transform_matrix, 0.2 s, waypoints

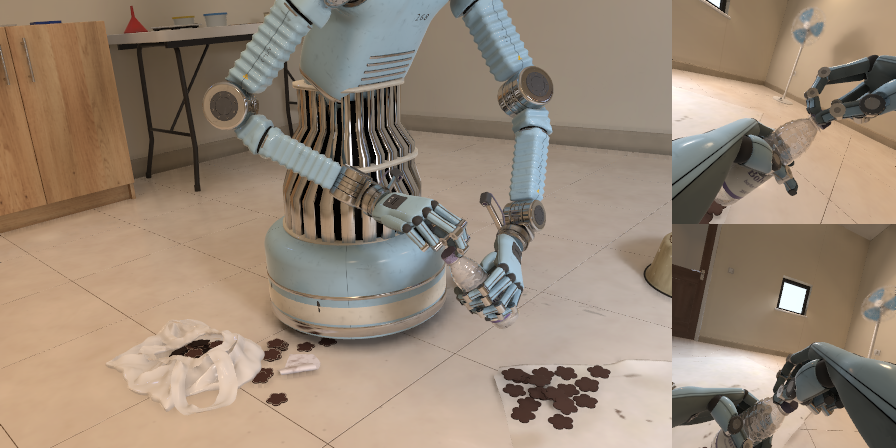R 451 -192 329, 44 36 -83, 89 -31 34, 4, tips 19 82 125, 25 95 125, 6 109 128, -10 65 58, -22 63 51. L 460 -171 226, -58 -62 -53, -74 67 4, 17, tips 17 -64 127, 25 -103 127, 7 -92 128, -11 -105 122, -28 -126 107. Camera 1053 -1039 739, -69 64 -32, 70 71 -7
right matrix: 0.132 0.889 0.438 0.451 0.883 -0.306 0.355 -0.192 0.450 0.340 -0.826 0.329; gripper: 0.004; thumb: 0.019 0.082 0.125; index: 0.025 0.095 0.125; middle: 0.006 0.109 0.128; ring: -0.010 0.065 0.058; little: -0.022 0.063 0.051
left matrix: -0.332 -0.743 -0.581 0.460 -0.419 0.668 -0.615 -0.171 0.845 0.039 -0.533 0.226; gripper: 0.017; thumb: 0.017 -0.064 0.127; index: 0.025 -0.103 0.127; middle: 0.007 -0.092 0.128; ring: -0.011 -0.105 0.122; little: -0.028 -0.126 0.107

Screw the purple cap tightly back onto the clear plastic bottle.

right matrix: 0.130 0.890 0.437 0.451 0.884 -0.303 0.355 -0.192 0.448 0.340 -0.827 0.327; gripper: 0.000; thumb: 0.018 0.093 0.119; index: 0.024 0.094 0.125; middle: 0.006 0.094 0.124; little: -0.021 0.062 0.051
left matrix: -0.335 -0.744 -0.577 0.461 -0.406 0.667 -0.625 -0.169 0.850 0.025 -0.526 0.228; gripper: 0.002; thumb: 0.017 -0.078 0.125; index: 0.023 -0.093 0.125; middle: 0.006 -0.085 0.125
